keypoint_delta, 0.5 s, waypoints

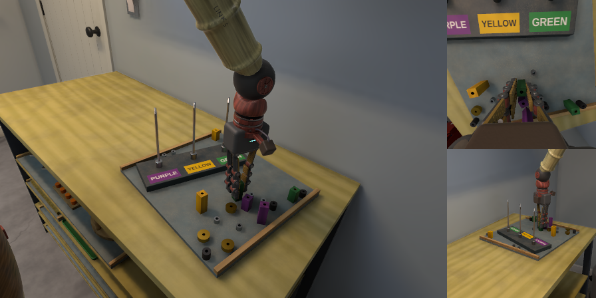R 73 443 514, 0 100 0, 87 0 50, 20. Base. Camera 496, 4 54 84, 100 -8 0

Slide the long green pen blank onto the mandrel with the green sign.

R499500501507500501496500495 B500500500
